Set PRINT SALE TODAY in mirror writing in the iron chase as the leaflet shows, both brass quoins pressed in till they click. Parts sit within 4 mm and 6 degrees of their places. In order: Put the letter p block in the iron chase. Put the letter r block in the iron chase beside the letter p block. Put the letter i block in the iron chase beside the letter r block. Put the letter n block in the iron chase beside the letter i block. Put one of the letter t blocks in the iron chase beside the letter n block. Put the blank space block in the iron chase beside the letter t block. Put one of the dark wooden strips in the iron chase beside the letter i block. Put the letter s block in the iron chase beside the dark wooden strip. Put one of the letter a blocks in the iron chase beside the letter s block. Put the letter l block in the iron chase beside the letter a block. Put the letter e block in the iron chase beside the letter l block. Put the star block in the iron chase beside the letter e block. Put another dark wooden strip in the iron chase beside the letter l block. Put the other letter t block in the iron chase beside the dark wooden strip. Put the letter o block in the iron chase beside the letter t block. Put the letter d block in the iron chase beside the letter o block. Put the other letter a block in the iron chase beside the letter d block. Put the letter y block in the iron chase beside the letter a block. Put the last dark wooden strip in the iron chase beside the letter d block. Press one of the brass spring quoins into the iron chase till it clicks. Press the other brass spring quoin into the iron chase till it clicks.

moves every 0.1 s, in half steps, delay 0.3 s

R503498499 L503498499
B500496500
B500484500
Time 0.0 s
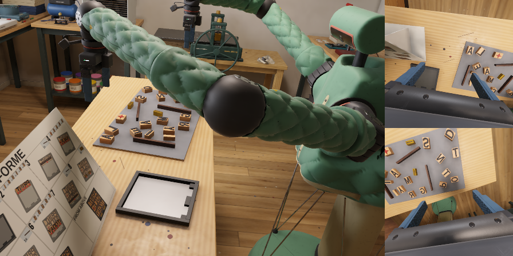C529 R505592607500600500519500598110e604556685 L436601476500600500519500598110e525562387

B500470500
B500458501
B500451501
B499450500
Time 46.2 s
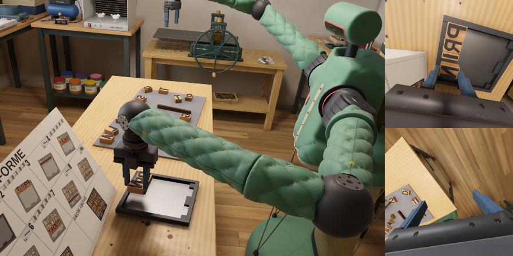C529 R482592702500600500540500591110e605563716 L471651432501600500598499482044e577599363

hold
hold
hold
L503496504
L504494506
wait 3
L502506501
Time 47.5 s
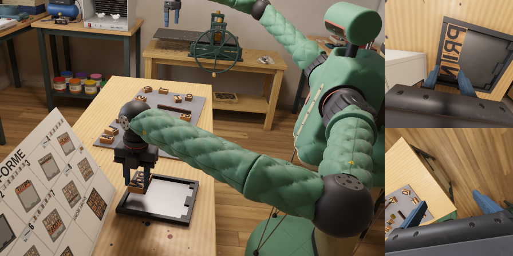C529 R482592702500600500540500591110e605563716 L471652433501600500598499482044e577599363

L503514504
L500508504
L500504504
hold
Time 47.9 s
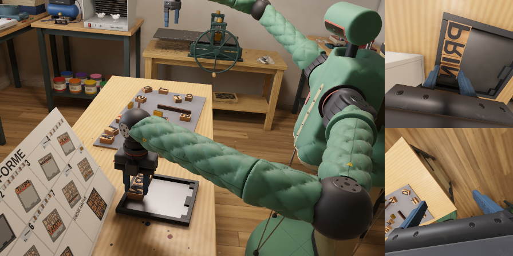C529 R482592702500600500540500591110e605563716 L471658432500600500598500482044e577601363

L501498503500500500510
L502496501502500501505
hold
hold
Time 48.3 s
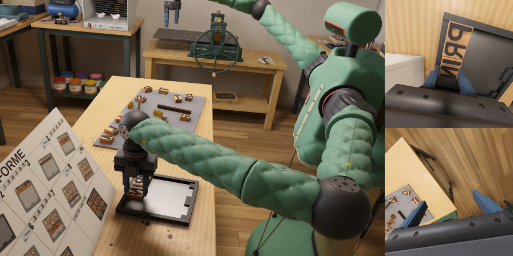C529 R482592702500600500540500591110e605563716 L470659433500600500598500482044e576601363

hold
hold
L504482502
L504464506
L505440522500506500500
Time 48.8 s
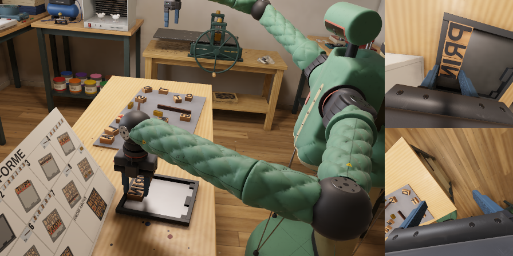C529 R482592702500600500540500591110e606563716 L470659433500600500598500482049e577601363

L508428544498510499506e468470520
L512442579498514499500
L518466613500518500500
L520488628500520500500
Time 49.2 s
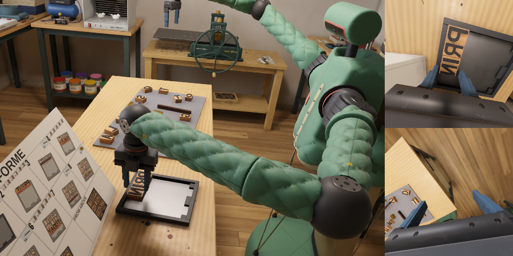C529 R482592702500600500540500591110e606563716 L470653435500600501598500480049e576600364

L522494629500522500500e429476550
L522496629500522500500e426472555
L522494629500522500500e424474561
L522498629500524500500e421480566
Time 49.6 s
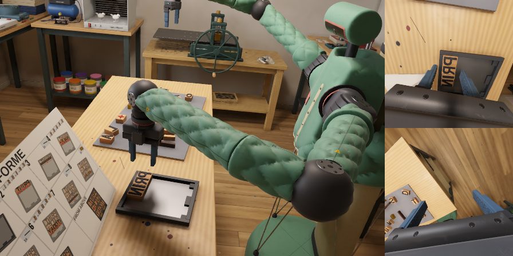C529 R482592702500600500540500591110e605563716 L473645455500600500595500469055e567595369

L520498628502524501500e420484572
L521498630502524501500e419484579
L521496626500524500500e422482582
L522496629500526500500e420484590
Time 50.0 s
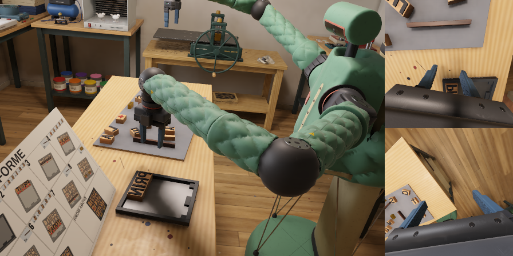C529 R482592702500600500540500591110e606563716 L477645482500600499589500454055e553589380

L521498626503524499500e427486591
L521498626503524499500e428490598
L519496625500526500500e429490604
L521496626500526500500e433490610
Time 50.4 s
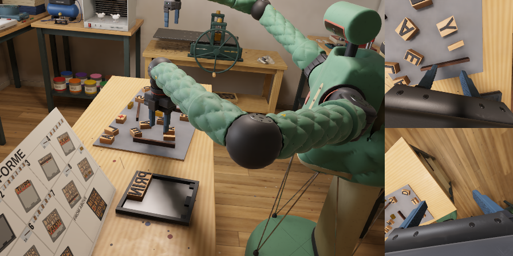C529 R482592703500600500540500591110e606563716 L481645509500600499579500438055e538585396

L523498627502526501500e438492612
L520498623502524501500e444500611
L519496625502524501500e447500619
L520498623500522500500e453500619
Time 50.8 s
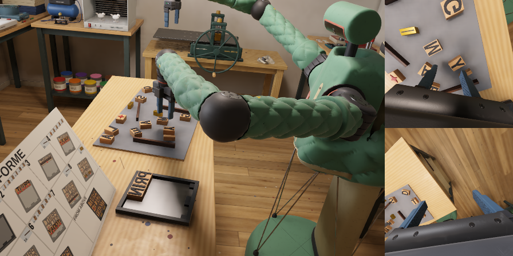C529 R482592703500600500540500591110e606563716 L485645536500600499566499425055e525581416

L521498626502522501500e457502624
L520498623502522501500e463506626
L521502621502522501500e468510625
L519510616502520501500e473518623
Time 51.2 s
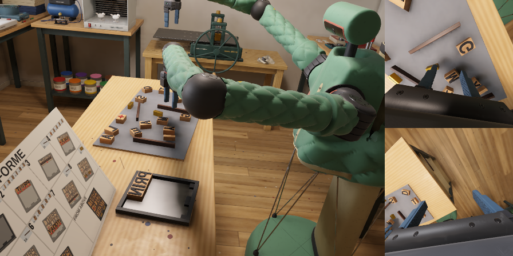C529 R482592703500600500540500591110e606563716 L489645563500600499552499415055e515579440

L519518612502518501500e479522616
L514524594502514501500e484526606
L512524571502512501500e488528583
L510520547502508501500e492526563
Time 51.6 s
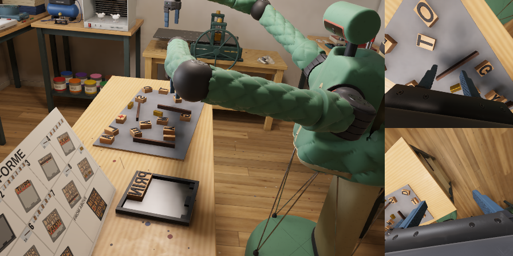C529 R482592703500600500540500591110e606563716 L493646589500600499538499408055e509579464

L507512526502504501500
L504504511
L501498503
L501496498500500500500
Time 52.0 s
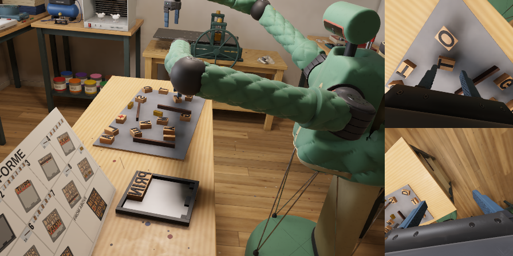C529 R482592703500600500540500592110e606562716 L496652605500600499530499405055e507582480

hold
hold
L501496498
hold
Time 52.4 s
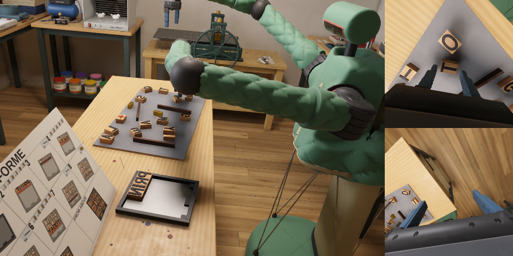C529 R482592703500600500540500591110e606562716 L496652607500600500529500404055e506583482

L500496496
L501496494
hold
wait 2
L501504498
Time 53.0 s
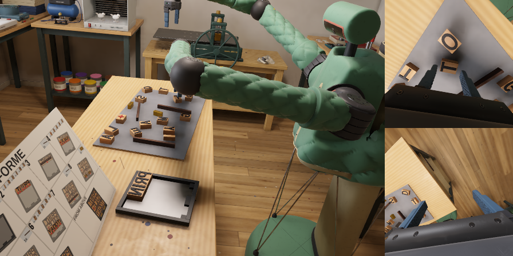C529 R482592703500600500540500591110e606562716 L496652607500600500529500404055e506583481

L502510496
L502516496
L501518498
L501516498
L501510498
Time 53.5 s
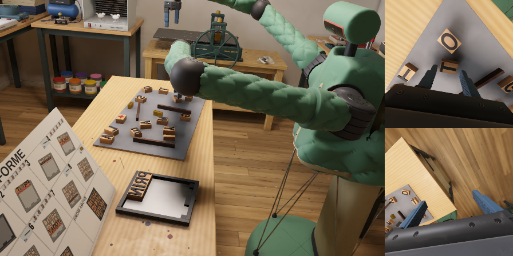C529 R482592703500600500540500591110e606562716 L496654607500600500529500404055e506584481

L504504497
L504502497
hold
L501498498502498501483
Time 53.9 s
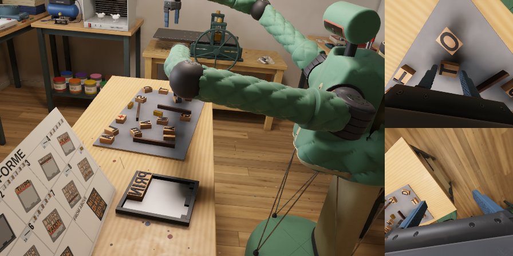C529 R482592703500600500540500591110e606562716 L496657607500600500529500404055e506586481

hold
L501496498500500500500
hold
hold
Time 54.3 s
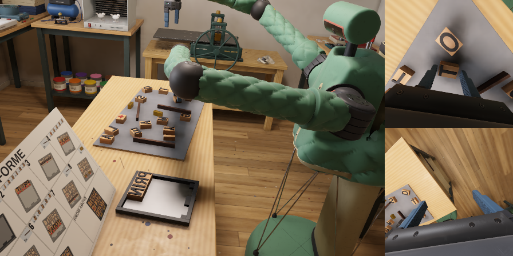C529 R482592703500600500540500591110e606562716 L496658607500600500530500405055e506587481

L502496496500500500493
hold
L502496496500500500504
L503498499
hold
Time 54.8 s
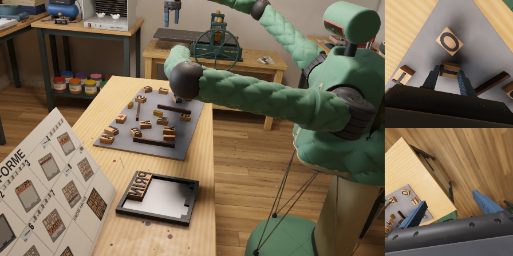C529 R482592703500600500540500591110e606562716 L496658607500600500530500405044e506586481

hold
hold
L502480496e501496507
L501460494e503486504
L499436475502494501500e504478487
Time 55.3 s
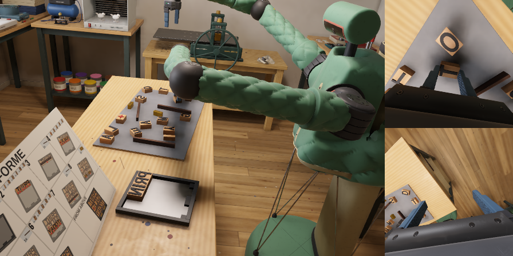C529 R482592703500600500540500591110e606562716 L496658607500600500530500405044e506587481

L494428448500490500500e507474459
L488442410500486500500e509482427
L485468381500482500500e512494397
L482488369501480498500e516506390
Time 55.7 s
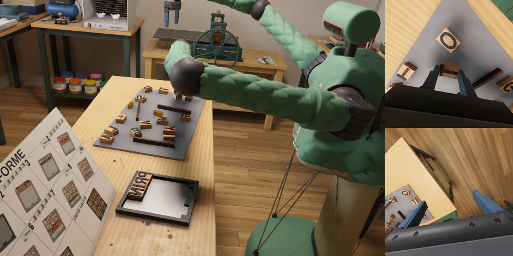C529 R482592703500600500540500592110e606562716 L496651605500600500531500405044e507582479

L482494364499478497500e520510390
L483498365498478499500e526514388
L483496365500478500500e531514391
L483496367500478500500e537512393
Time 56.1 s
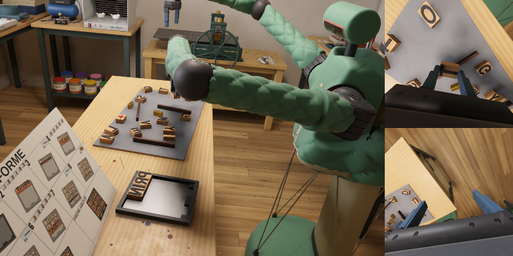C529 R482592702500600500540500592110e606562716 L492643583499600501543501410044e510578457

L482496364498476499500e542512396
L483498367498476499500e545514404
L482498364500476500500e551520400
L483498367500476500500e552522407
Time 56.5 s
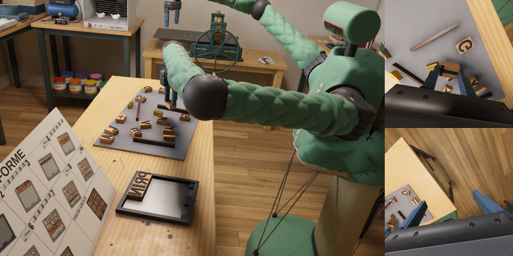C529 R482592703500600500540500591110e606563716 L488643555500600501557501418044e518579431

L483498365500476500500e556520412
L483498365498476499500e559520415
L482496364498476499500e562522419
L483498367500476500500e559524429
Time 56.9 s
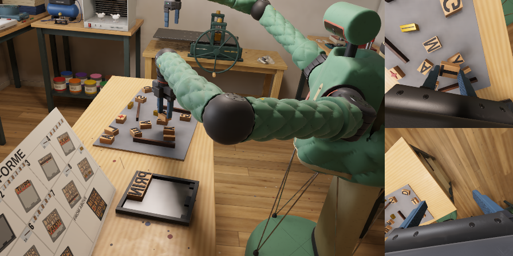C529 R482592703500600500540500591110e606563716 L484643527500600501570501429044e530582408

L482498369499476502500e558526435
L483498367499476502500e561524439
L483498367498476499500e561522443
L482496364500476500500e561522448
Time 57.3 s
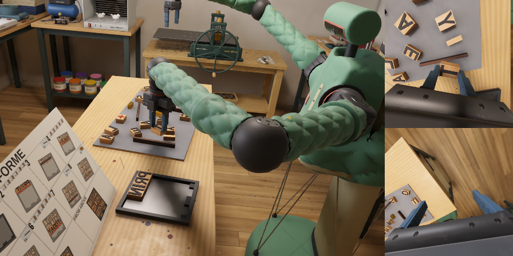C529 R482592703500600500540500591110e606563716 L480643499500600501582500442044e545586389

L482496369500478500500e555522456
L483498367498478499500e550524462
L483502371497480501500e548524466
L482510373499480502500e546522469
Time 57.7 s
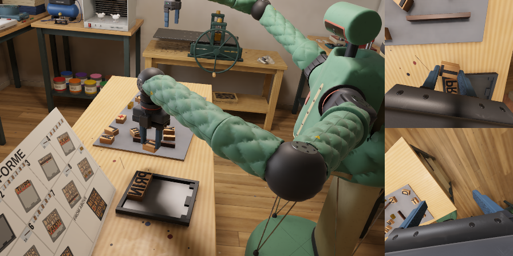C529 R482592702500600500540500591110e606563716 L476643471500600501590501457044e560591375

L485518381500482500500e538516476
L488524401498484499500
L490526420497488501500
L493522446499492502500
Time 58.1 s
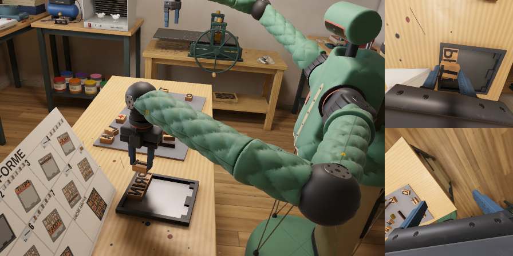C529 R482592702500600500540500591110e606563716 L472644443500600501596501472044e573596366

L498514468
L500504487500498500500
hold
hold
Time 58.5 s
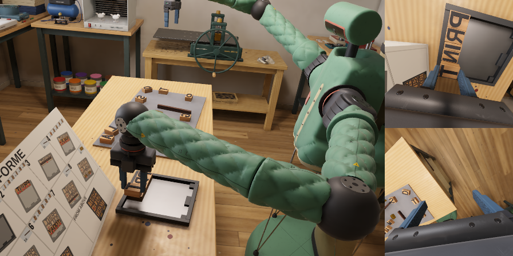C529 R482592702500600500540500591110e605563716 L469650425500600501598500481044e579600362

hold
hold
hold
L505496504
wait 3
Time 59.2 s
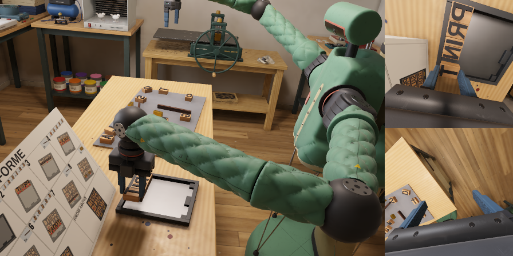C529 R482592702500600500540500591110e605563716 L469651423500600501598500482044e580600361

L503504504
L503514504497498501500
L503522504
L501524503
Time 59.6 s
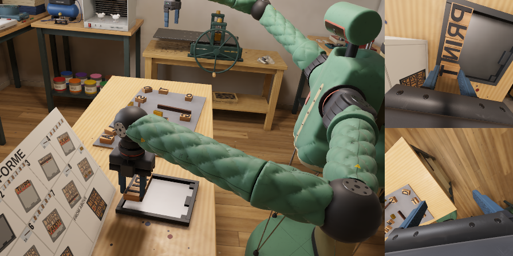C529 R482592702500600500540500591110e605563716 L469651424500600501598500482044e580600361

L501520503
L500514504
L500508504
L500504504
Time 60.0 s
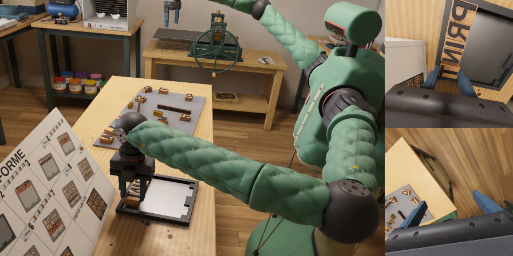C529 R482592702500600500540500591110e605563716 L469657424500600499598500482044e580601362

hold
L504498502500500500510
L504496502500500500505
L502496501
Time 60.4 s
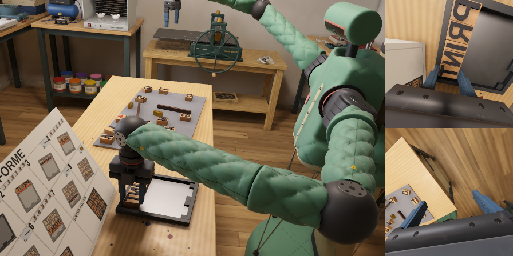C529 R482592702500600500540500591110e605563716 L469659425500600499598500482044e579602362

hold
hold
hold
L504482502
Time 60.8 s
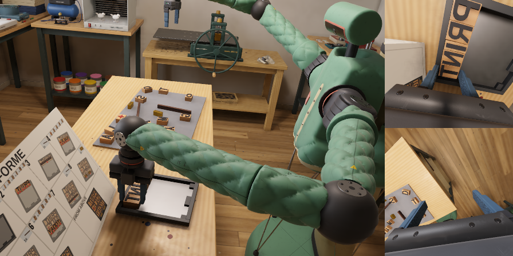C529 R482592702500600500540500591110e605563716 L469659425500600500598500482049e579602362

L505464504
L506440519
L509428540500498500506e475476515
L519440576500496500500e463472522
L528464607500494500500e453472528
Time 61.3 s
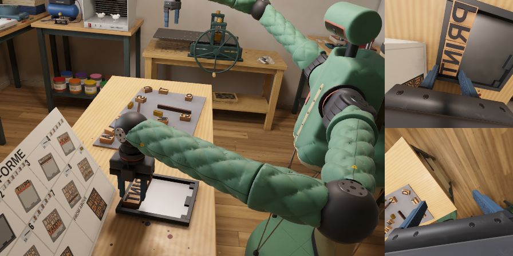C529 R482592702500600500540500591110e605563716 L469655425500600500598500482049e579601362

L533484623500494500500
L532492627501494498500
L532496627501492498500
L532498622500492500500e436476544
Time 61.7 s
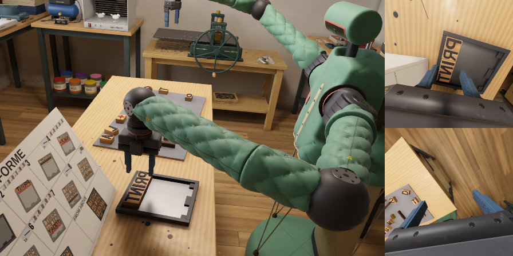C529 R482592702500600500540500591110e606563716 L473645442499600499599500486055e575597365

L534498626502492501500e433474550
L532496622502494501500e431476555
L532498622501494498500e425480562
L533502625501494498500e421482571
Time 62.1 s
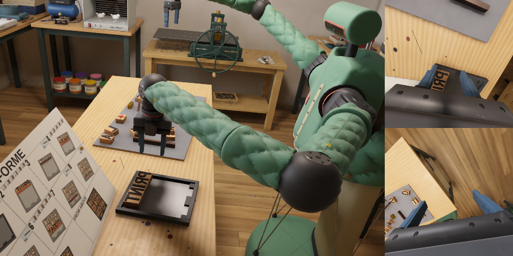C529 R481592702500600500540500592110e605563716 L479645469500600499600500491055e564593372

L531512615503494499500e428484570
L530520608502494501500
L522522587502494501500
L519524570
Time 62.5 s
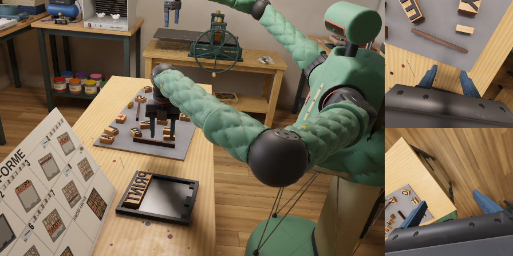C529 R482592703500600500540500591110e606563716 L486646495500600499600500496055e550588383

L513518546
L509510527500498500500
L505504512
hold
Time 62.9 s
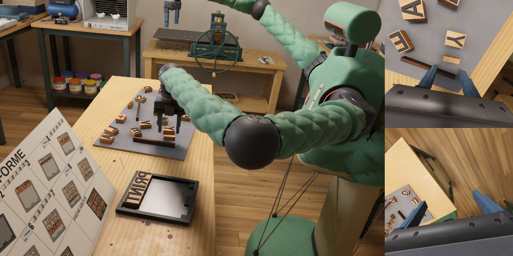C529 R482592703500600500540500592110e606563716 L490651512500600500600500499055e539586395

hold
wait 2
L502498496
L501500494
hold
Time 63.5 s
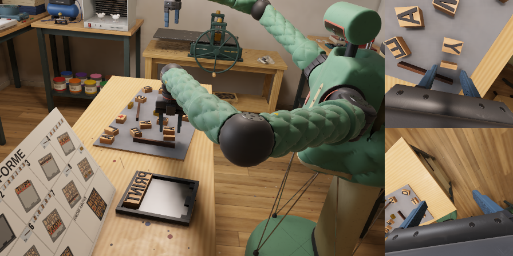C529 R482592703500600500540500591110e606563716 L491652515500600500600500500055e537587397

hold
L501498498
hold
hold
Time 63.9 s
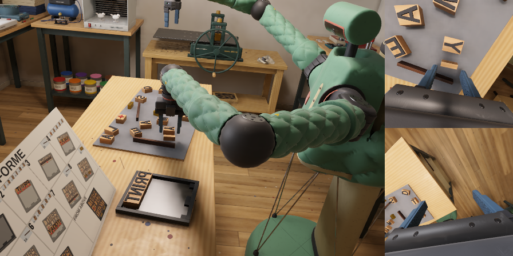C529 R482592703500600500540500591110e606563716 L490652514500600500600500500055e537587397

L503504499e492502507
L503512499502500501500e494500508
L500518500e491508509
L501518498
L501514498
L504512497
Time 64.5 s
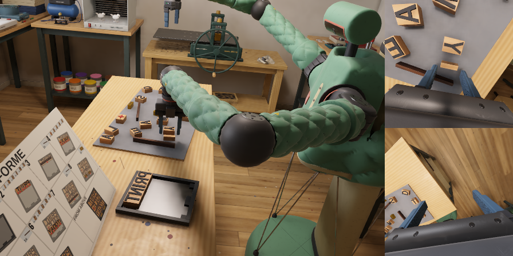C529 R482592703500600500540500591110e606563716 L491654514500600500600500500055e537587397

hold
L501500498
L501498498500500500483
hold
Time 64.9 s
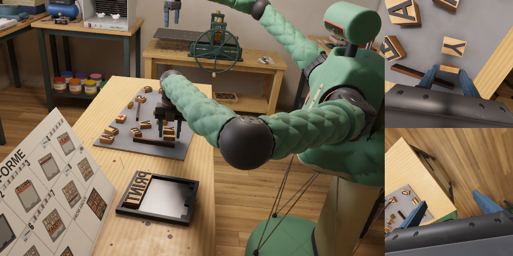C529 R482592703500600500540500591110e606563716 L491658514500600500600500500055e537588397

hold
hold
hold
hold
L503480499500500500493
